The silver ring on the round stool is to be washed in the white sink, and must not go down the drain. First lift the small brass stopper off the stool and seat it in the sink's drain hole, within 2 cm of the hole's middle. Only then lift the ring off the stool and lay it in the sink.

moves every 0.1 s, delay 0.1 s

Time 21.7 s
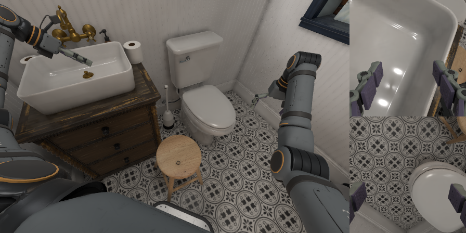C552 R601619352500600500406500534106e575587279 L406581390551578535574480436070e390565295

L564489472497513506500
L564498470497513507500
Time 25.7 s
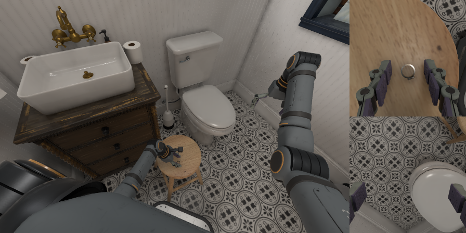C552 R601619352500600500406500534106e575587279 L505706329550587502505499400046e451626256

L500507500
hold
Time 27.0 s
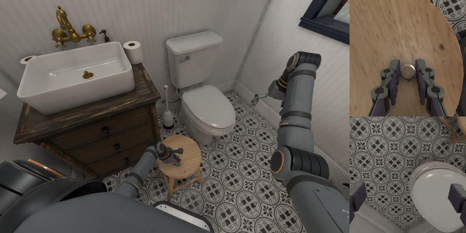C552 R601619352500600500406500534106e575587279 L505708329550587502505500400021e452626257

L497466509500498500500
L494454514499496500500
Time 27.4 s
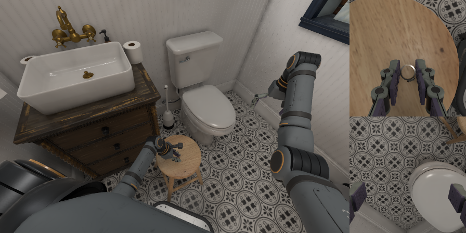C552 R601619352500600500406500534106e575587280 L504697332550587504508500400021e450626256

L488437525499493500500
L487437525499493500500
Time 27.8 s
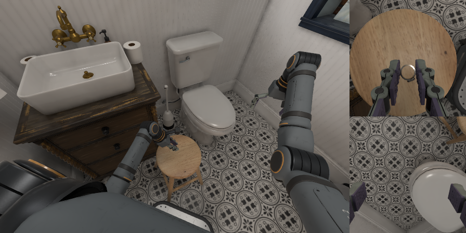C552 R601619352500600500406500534106e575587279 L500675341549587507516499401021e445626259

L484435523499493501500
L484435523500493501500
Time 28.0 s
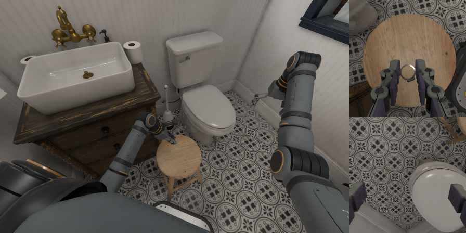C552 R601619352500600500406500534106e575587279 L497664345549587509521498402021e441625263

L483436522500493501500
L482436522500494501500
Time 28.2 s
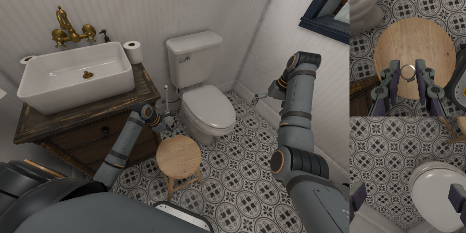C552 R601619352500600500406500534106e575587279 L495653349547587511525498403021e438624269

L480437523500494502500
L479437524500495502500
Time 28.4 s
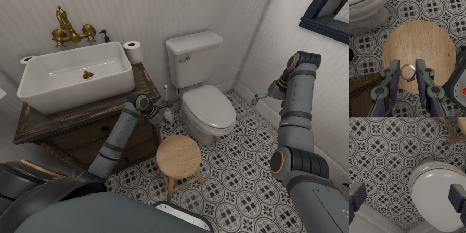C552 R601619352500600500406500534106e575587279 L492645351547588512528498404021e433621274

L477438524500494502500
L475439524501494501500
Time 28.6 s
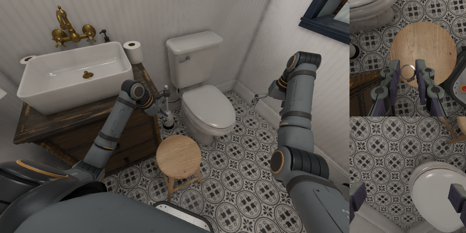C552 R601619352500600500406500534106e575587279 L488632357545588514531499405021e430618282

L473440525501493501500
L471442525501493501500
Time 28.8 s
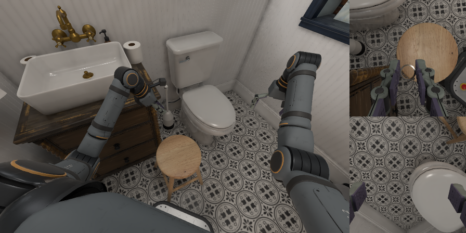C552 R601619352500600500406500534106e575587279 L484621361544589516535500406021e425613289

L469443526501493501500
L467445526501492500500
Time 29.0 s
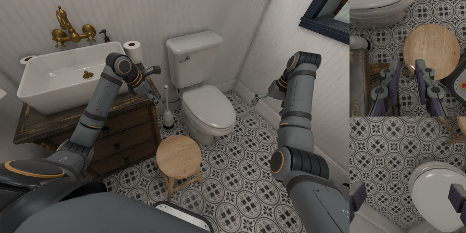C552 R601619352500600500406500534106e575587279 L480614364543589517538500408021e421607295

L465446527502491499500
L463448528502490499500
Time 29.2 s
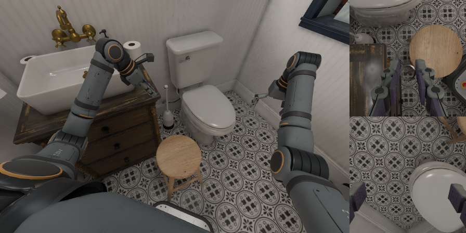C552 R601619352500600500406500534106e575587279 L473602370542589520543500410021e417600300

L460452529502490498500
L457456530502489498500
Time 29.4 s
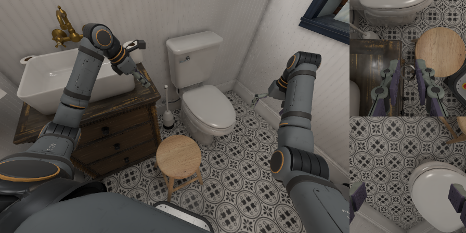C552 R601619352500600500406500534106e575587279 L466593375541588523548501412021e414594304

L453461532503488497500
L451466533503488497500
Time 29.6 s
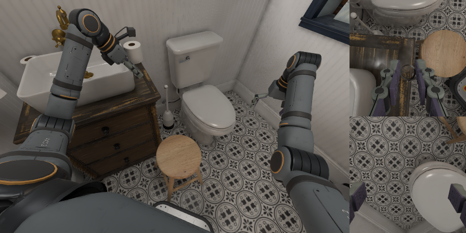C552 R601619352500600500406500534106e575587279 L459586381541587527554500416021e411588306

L447474534503488497500
L445482534503488497500
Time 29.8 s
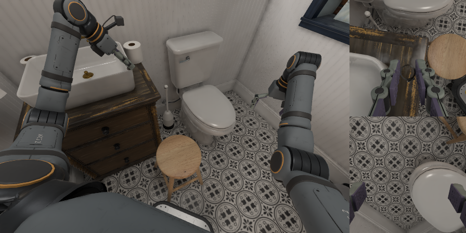C552 R601619352500600500406500534106e575587279 L450580387541586531560500420021e409583308

L442492534503487498500
L441501533502487498500
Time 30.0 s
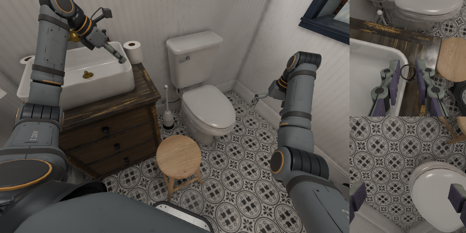C552 R601619352500600500406500534106e575587279 L440577393541585534565499424021e408579309

L441512530501488500500
L442521526500489500500
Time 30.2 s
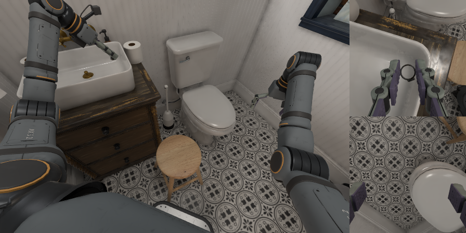C552 R601619352500600500406500534106e575588279 L433577397540584537569499428021e407576309

L445531521500489502500
L448539517499490503500
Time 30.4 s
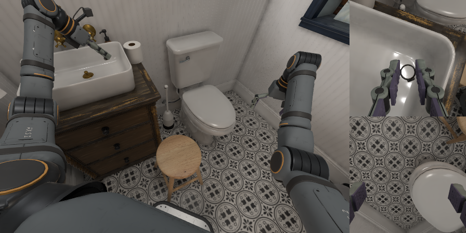C552 R601619352500600500406500534106e575588279 L420581403538584540575498433021e407574310

L453548511499492504500
L459554507498494503500
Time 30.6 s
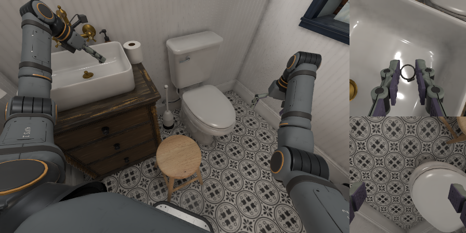C552 R601619352500600500406500534106e575588279 L411588407534584541578498438021e406573310

L468558502498495503500
L477558500498496503500
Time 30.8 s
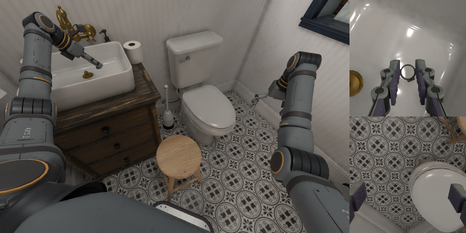C552 R601619352500600500406500534106e575588279 L404597408532585541580498441021e406573309

L488550498
L494539497
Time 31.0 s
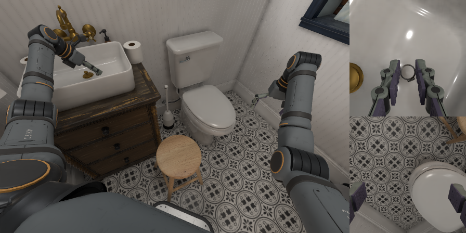C552 R601619352500600500406500534106e575588279 L400607408530586541582499442021e406575309

L499526497
L500515497
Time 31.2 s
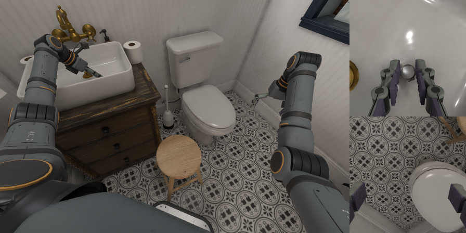C552 R601619352500600500406500534106e575587279 L399614408529586541582499443021e406577308

L501507498
hold
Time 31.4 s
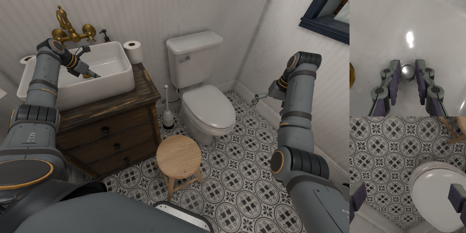C552 R601619352500600500406500534106e575587279 L399617408529587541582500443021e406578307

hold
hold
hold
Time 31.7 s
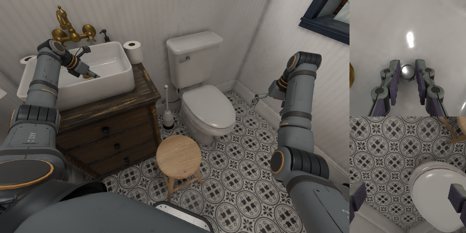C552 R601619352500600500406500534106e575587279 L399617408529587541582500443021e406579307

L501500498500500500524
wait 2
L501499498
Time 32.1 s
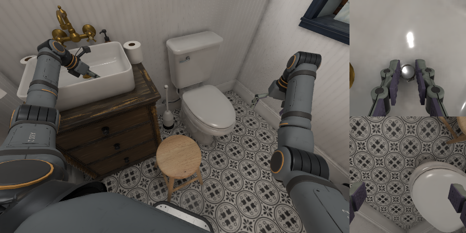C552 R601619352500600500406500534106e575587279 L399617408529587541582500443022e406579307

hold
hold
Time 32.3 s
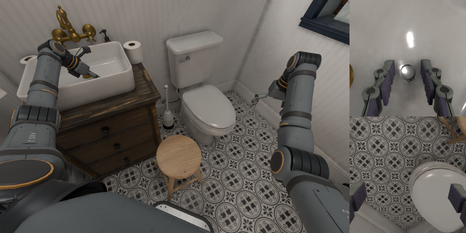C552 R601619352500600500406500534106e575587279 L399617408529587541582500443036e406579307

L501497498
L501491499
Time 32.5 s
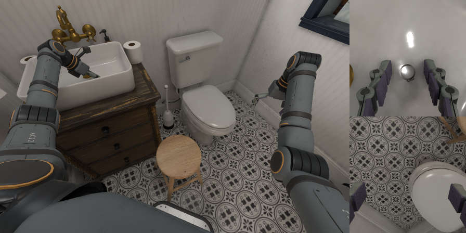C552 R601618352500600500406500534106e575587279 L399617408529587541582500443045e406579307

L502482501
L505469505500499499500
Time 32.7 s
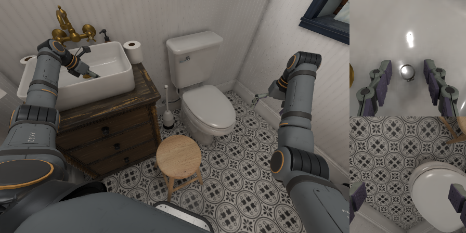C552 R601619352500600500406500534106e575587279 L399616408529587541582499443045e406579307

L508457509500499498500
L513447511499499497500
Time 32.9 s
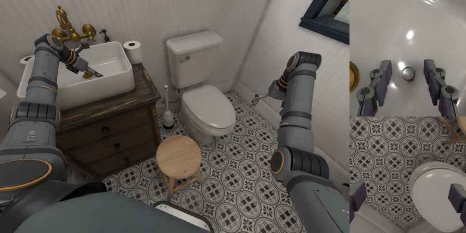C552 R601619352500600500406500534106e575587279 L400611409529586541582499443045e406577308

L515441509499499497500
L512438502500499497500
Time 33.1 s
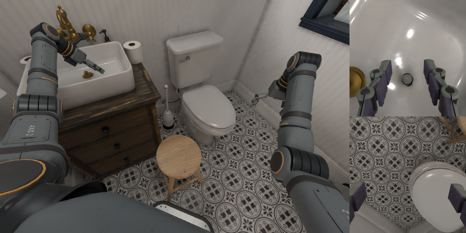C552 R601619352500600500406500534106e575587279 L402602412531586541583497444045e409573312

L506439493
L497448480501499500500
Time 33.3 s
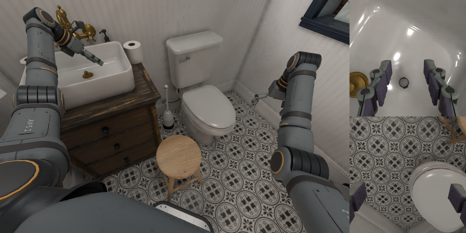C552 R601619352500600500406500534106e575587279 L404591412532586541583495444045e411568315

L491462471501500503500
L492479469501501504500
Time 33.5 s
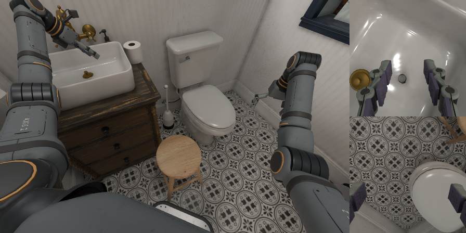C552 R601619352500600500406500534106e575588279 L403584410532585541583496444045e410566315

L497490474500502504500
L501497483
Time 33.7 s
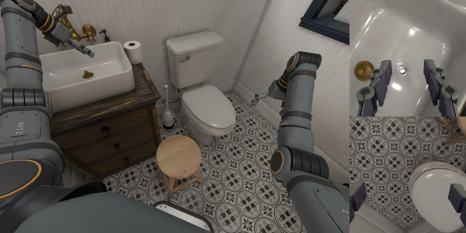C552 R601619352500600500406500534106e575587279 L402579405529586542583499445045e406567312

L503499491499502501500
L502500496
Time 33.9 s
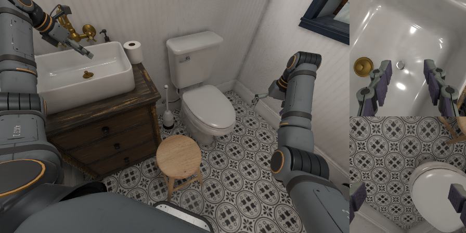C552 R601618352500600500406500534106e575587279 L402578402528587542583500444045e403568309

hold
hold
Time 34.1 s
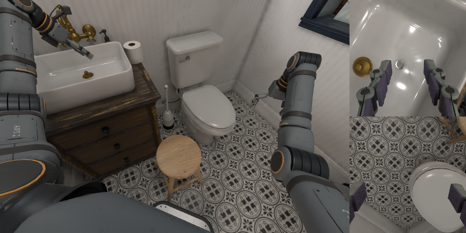C552 R601619352500600500406500534106e575587279 L402578401528587541582500443045e402568308

R500499498
hold
L501499498
L501499497
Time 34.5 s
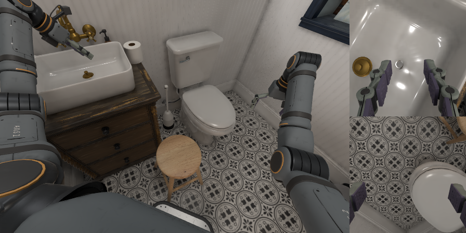C552 R601619352500600500406500534106e575588279 L402578401529587541582500443045e402568308

hold
hold
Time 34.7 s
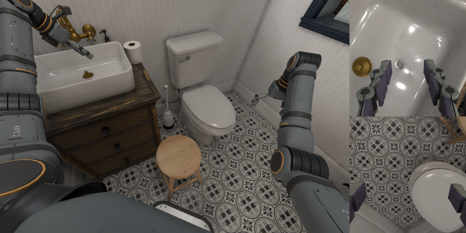C552 R601619352500600500406500534106e575588279 L402579401529587541582500443045e402568308

L501499498
hold
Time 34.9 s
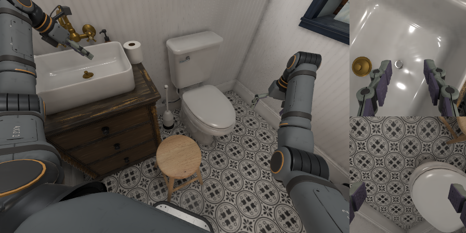C552 R601619352500600500406500534106e575588279 L402579401529587541582500443045e402568308

hold
hold
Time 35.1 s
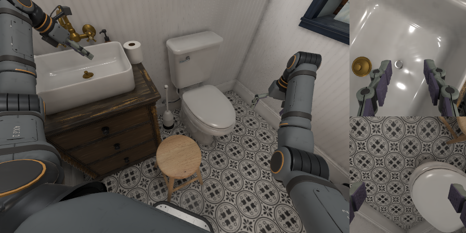C552 R601619352500600500406500534106e575588279 L402579401529587541582500443045e402568308

hold
hold
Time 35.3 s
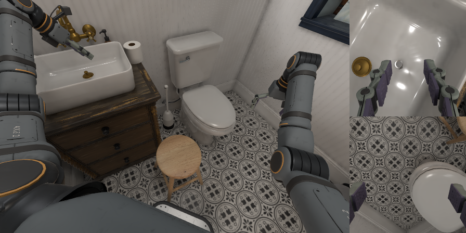C552 R601619352500600500406500534106e575588279 L402579401529587541582500443045e402568308

hold
hold
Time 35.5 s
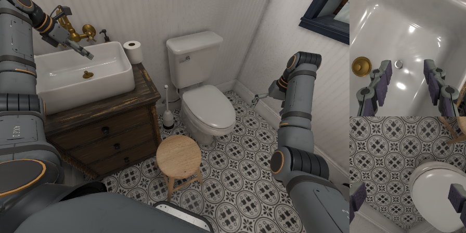C552 R601619352500600500406500534106e575588279 L402579401529587541582500443045e402568308

done
